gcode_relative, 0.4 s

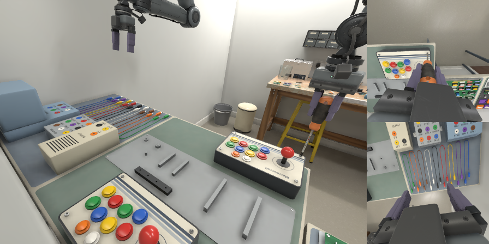R 275 -290 325, 17 0 -99, 0 -100 0, 94. L 164 460 208, -1 3 -100, 21 98 2, 33. Base. Camera 753 401 400, -71 -52 -48, -60 80 4

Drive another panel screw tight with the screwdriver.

T2 G91 G1 X-0.3 Y0.2 Z6.1 A-0.1 B-0.2 C9.9 S23.4
